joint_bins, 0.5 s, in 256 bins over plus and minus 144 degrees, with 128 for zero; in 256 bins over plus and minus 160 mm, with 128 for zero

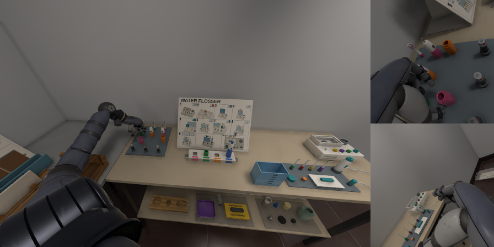R joints -36 32 77 129 99 -57 54, 338 -470 290, 71 67 -21, 69 -72 3, 96, tips 15 -12 123, 21 106 124, 4 106 125, -13 107 122, -28 104 102. L joints -7 58 37 84 78 -83 -41, 419 604 79, 0 0 -100, -95 33 0, 24, tips 15 -20 124, 16 -74 125, 6 -44 74, -10 -40 66, -22 -39 60. Torso joints 639. Base. Head 36 36. Camera 121 51 566, 66 47 -59, 58 -81 0

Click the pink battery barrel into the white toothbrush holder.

128 128 128 128 128 128 128 255 128 128 128 128 128 128 128 128 128 128 128 128 128 128 128 128 127 127 127 128 129 127 63 128 128 128 128 128 128 128 128 128 128 128 128 128 128 128 128 128 128 128 128 128
